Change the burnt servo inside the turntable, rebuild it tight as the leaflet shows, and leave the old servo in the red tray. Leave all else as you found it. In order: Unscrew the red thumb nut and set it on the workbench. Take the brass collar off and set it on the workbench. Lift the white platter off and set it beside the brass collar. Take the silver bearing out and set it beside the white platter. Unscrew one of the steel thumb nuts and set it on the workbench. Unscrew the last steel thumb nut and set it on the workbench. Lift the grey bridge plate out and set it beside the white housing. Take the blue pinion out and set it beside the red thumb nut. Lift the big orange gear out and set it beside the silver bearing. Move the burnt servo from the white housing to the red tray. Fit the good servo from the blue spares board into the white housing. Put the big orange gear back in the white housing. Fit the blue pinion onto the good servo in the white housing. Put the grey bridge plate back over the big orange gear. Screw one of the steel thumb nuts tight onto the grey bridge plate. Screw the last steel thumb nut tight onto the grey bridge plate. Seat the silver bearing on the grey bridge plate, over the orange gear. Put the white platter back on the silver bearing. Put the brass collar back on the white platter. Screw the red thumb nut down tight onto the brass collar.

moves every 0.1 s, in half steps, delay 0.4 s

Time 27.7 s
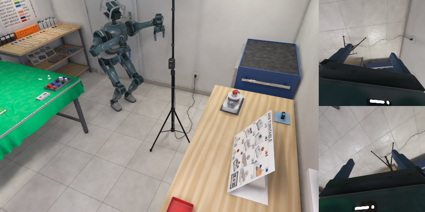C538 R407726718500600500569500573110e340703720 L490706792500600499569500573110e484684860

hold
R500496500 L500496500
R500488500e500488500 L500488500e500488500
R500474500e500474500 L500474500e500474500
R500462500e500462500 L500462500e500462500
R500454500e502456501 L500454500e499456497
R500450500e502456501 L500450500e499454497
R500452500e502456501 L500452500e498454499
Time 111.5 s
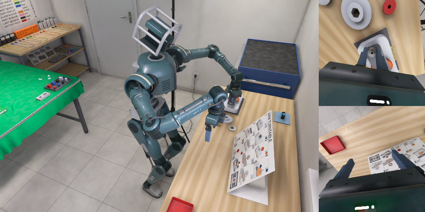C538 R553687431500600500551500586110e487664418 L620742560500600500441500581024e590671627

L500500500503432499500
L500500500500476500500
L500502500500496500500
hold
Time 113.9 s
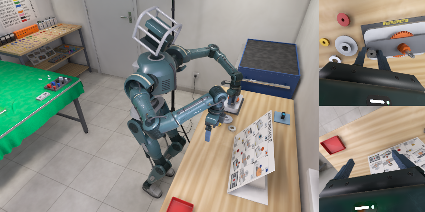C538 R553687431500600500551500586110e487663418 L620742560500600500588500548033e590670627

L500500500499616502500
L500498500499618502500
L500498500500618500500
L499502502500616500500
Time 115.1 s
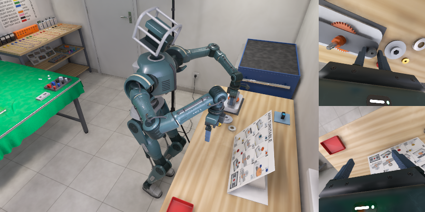C538 R553687431500600500551500586110e487664418 L620742560500600500446500416033e590669626

hold
L499500502500498500481
L499500502500490500500
L500500500500472500500e501496498
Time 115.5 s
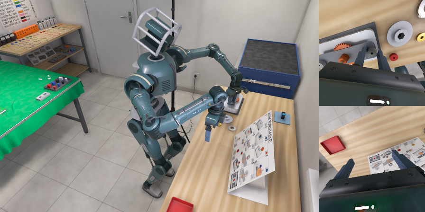C538 R553687431500600500551500586110e487664418 L620742560500600500416500445033e590669627

L502500501500436500500
L502500501500402500500
L502500501500386500500e501500498
L502500501501382498500
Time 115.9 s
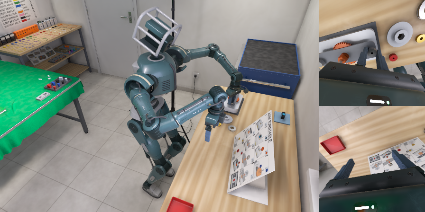C538 R553686431500600500551500586110e487663418 L620742560500600500422500437024e590669627

L502500501501382498500
L504500502501382498500e500502500
L503500504501382498500
L503500504503380499500
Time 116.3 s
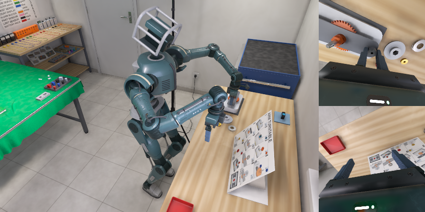C538 R553687431500600500551500586110e487663418 L620742560500600500490500400024e590669627

L503500504503382499500e501498498
L503500504503382499500
L502500505503382499500
L500500504503384499500e499500502
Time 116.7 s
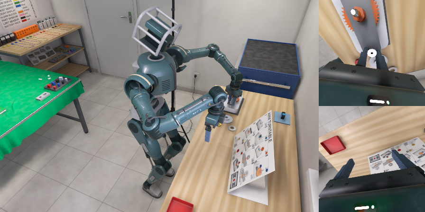C538 R553687431500600500551500586110e487663418 L620742560500600499571500430024e590670627

L500500504503384499500
L500500504503382499500
L500500504503382499500e500500500
L498500504503382499500
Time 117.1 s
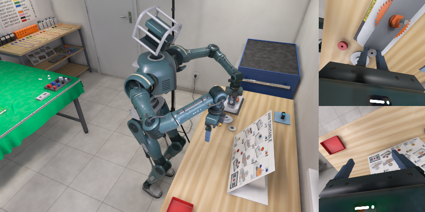C538 R553687431500600500551500586110e487663418 L620742559500600499599500510024e590670627

L498500504503382499500
L498500504503384499500e499500502
L498500504501382498500
L496500503501382498500
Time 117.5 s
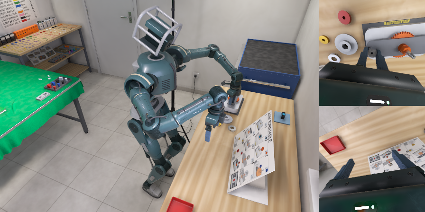C538 R553687431500600500551500586110e487663418 L620742560500600500555500583024e590670627

L496500503502384501500e500500500
L497500501502384501500
L497500501502382501500
L497500501500384500500e501500498
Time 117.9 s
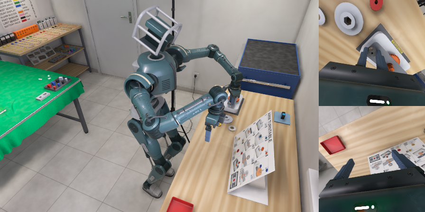C538 R553687431500600500551500586110e487663418 L621742560500600500480501598024e590670627

L497500501501384498500
L498500499503392499500
L500500500500432500500
L500500500500476500500
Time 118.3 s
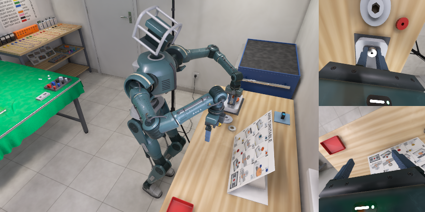C538 R553687431500600500551500586110e487663418 L620742560500600500407500538024e589671627

hold
hold
L500500500500512500515
L500500500500528500509
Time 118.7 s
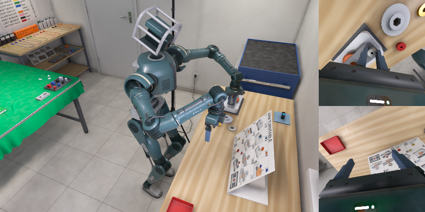C538 R553687431500600500551500586110e487663418 L620742560500600500401500486024e589671627

L500500500500564500500
L500500500499598502500
L500500500499614502500
L500500500500616500500e501496498
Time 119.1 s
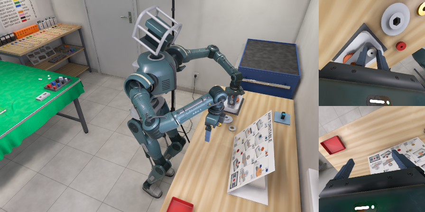C538 R553687431500600500551500586110e487663418 L620742560500600500400500496035e589671627

L500500500500618500500
L501500498499618502500
L500502500499616502500e503492499
L500500500500616500500
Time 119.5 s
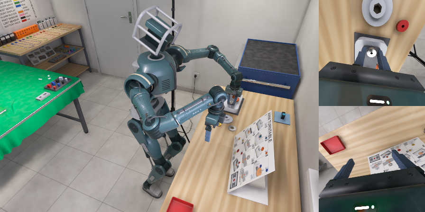C538 R553686431500600500551500586110e487663418 L620742560500600500428500569033e589671627

L500498500500616500500
L500500500501618503500
L502500501501618503500
L500500500500618500500e501494498
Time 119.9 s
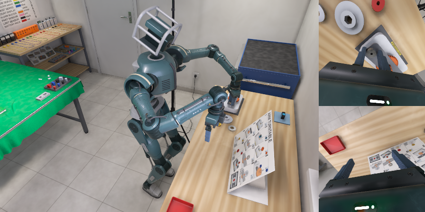C538 R553687431500600500551500586110e487663418 L620742560500600500507500600033e590670627

L500500500500616500500
L500500500499618502500
L500502500499616502500
L500500500499614502500
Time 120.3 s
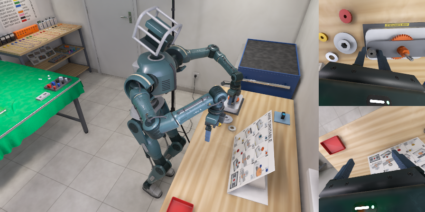C538 R553687431500600500551500586110e487663418 L620742560500600500582500558033e590670627

L500500500500618500500e501494498
L500500500500618500500
L500500500499618502500
L500500500499616502500
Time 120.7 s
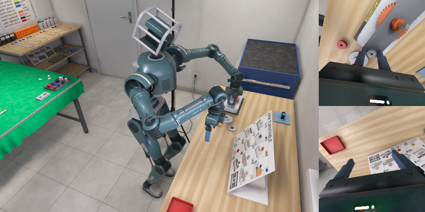C538 R553687431500600500551500586110e487663418 L620742560500600500599500484033e590670627

L500500500500616500500e502492501
L500500500500618500500
L500498500499616502500
L500498500499616502500
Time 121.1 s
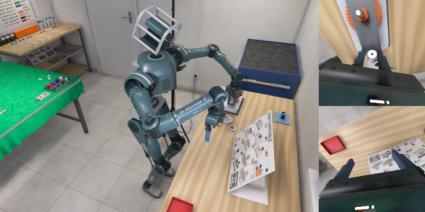C538 R553687431500600500551500586110e487662418 L620742560499600500541500409033e590670627

L499502502500616500500
L500500500500610500500e501492498
L500500500499568502500
hold
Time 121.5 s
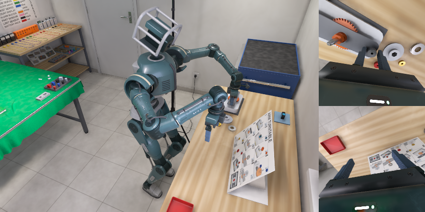C538 R553686431500600500551500586110e487663418 L620742560500600500455500411033e590669627

hold
hold
L500498500501488498481
L500500500501472498500
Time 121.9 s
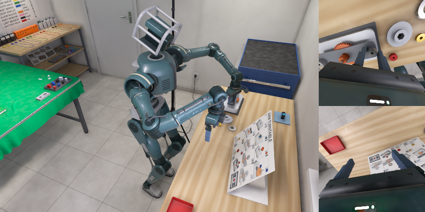C538 R553687431500600500551500586110e487663418 L620742560500600500416500445033e590668626

L500500500500436500500
L500500500500402500500
L500500500501386498500
L500500500501386498500e500500500
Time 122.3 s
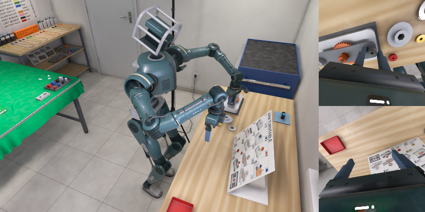C538 R553687431500600500551500586110e487663418 L620742560500600500422500437033e590668626

L501500503501384498500
L501500503501382498500
L501500503501382498500e500500500
L501500503501384498500
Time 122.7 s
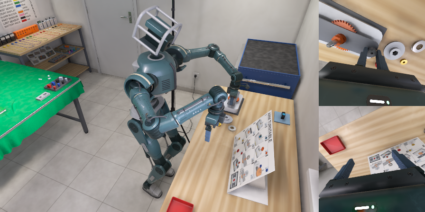C538 R553687431500600500551500586110e487663418 L620742560500600500491500400024e590669627

L501500503501382498500
L501500503501382498500e500500500
L501500503503384499500
L500500504503384499500
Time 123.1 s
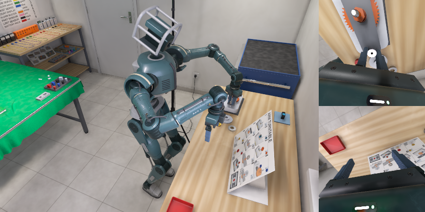C538 R553687431500600500551500586110e487663418 L620742560500600500571500429024e590669627

L500500504501382498500
L500500504501382498500e500498500
L500500504503384499500
L498500504503382499500
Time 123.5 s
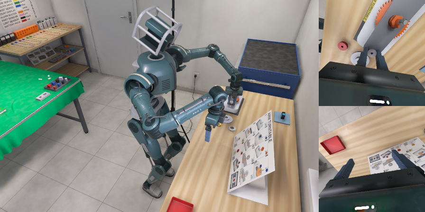C538 R553687431500600500551500586110e487663418 L620742560500600500600500499024e590670627

L498500504503384499500
L498500504503382499500e500500500
L498500504503382499500
L498500504503384499500
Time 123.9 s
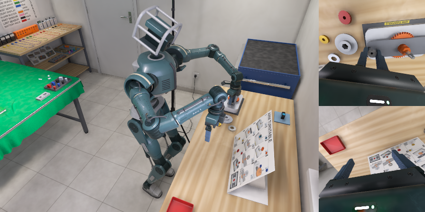C538 R553687431500600500551500586110e487663418 L620742560500600500555501583024e590670627

L499500502503384499500e500502500
L499500502503384499500
L499500502503384499500
L499500502503384499500e500500500
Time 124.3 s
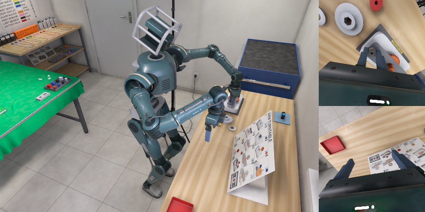C538 R553687431500600500551500586110e487663418 L620742560500600499481501598024e590671627

L499500502503382499500
L499500502501390498500
L500500500500432500500
L500500500500476500500
